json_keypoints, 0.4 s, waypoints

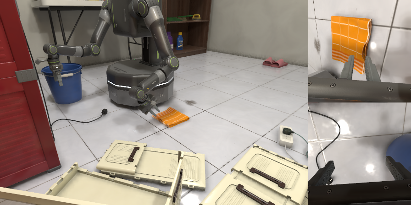R 581 -95 230, 0 0 -100, 0 -100 0, 110. L 181 428 84, -63 0 -78, 78 0 -63, 23. Camera 820 1244 634, -55 -72 -42, -79 61 -1
{"right": {"points": [581.5, -95.0, 349.8, 581.1, -30.3, 229.7, 581.1, -160.3, 230.0]}, "left": {"points": [256.3, 428.4, 177.1, 197.1, 428.3, 70.6, 164.0, 428.5, 97.5]}}

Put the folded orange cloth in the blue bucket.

{"right": {"points": [581.6, -95.0, 349.9, 581.2, -30.3, 229.7, 581.1, -160.3, 230.0]}, "left": {"points": [253.9, 428.7, 177.9, 196.1, 429.2, 70.6, 162.6, 430.7, 97.1]}}
